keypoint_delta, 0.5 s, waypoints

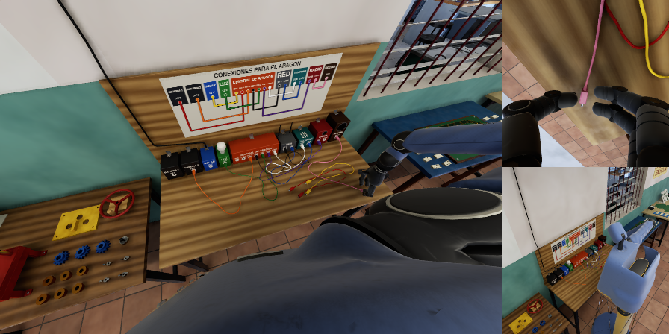R 640 848 458, 8 100 -3, 30 0 95, 24, tips 0 -24 159, 15 22 160, -15 23 160. Base. Head -20 54. Camera 880, 0 81 58, 100 1 0

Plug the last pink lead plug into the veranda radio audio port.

R499531500502501504498501496t500500500i500500500m500500500 B500500500
